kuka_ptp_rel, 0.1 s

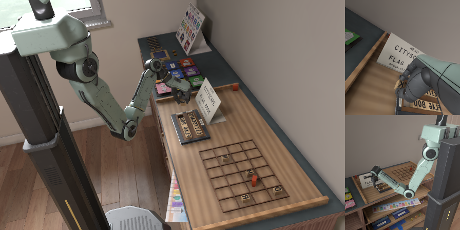R joints -47 13 115 -34 -105 47, 490 299 919, 0 0 -100, 97 -26 0, 12, tips 19 32 148, 21 75 150, 8 52 78, -13 49 70. Torso joints 644. Base. Camera 280 -1024 1802, 9 81 -58, 98 -19 -12

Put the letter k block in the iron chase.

PTP_REL {A1 1.93, A2 -3.17, A3 3.93, A4 2.80, A5 1.64, A6 -4.35}
GRIP(0.0)
SET_middle({middle_x 0.0, middle_y 1.1, middle_z -1.0})
